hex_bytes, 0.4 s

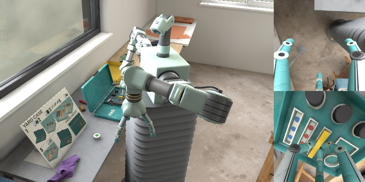R -56 1050 1653, -1 100 -7, 28 7 96, 16, tips 0 -20 147, 10 8 146, -12 8 145. L 8 632 748, 0 100 0, -26 0 97, 142, tips 0 82 147, 71 -41 147, -71 -41 147. Base. Camera 1079, 2 52 86, 100 -4 0

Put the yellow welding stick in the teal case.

800800800800800800D8480078D81E84D8448237CF83E80A800800800800800800000800800800800800800800800800800800800
